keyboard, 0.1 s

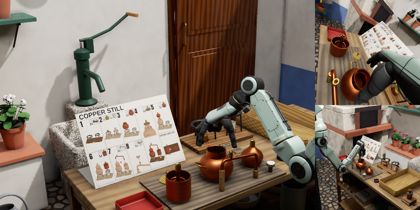R 205 710 1501, 0 100 0, -97 0 26, 110, tips 19 -10 148, 31 121 150, 8 117 150, -13 48 80. Base. Camera 1706, -1 34 94, 100 3 0

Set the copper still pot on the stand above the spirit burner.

> f8 x13 thumb 0 2 0 middle 0 -1 0
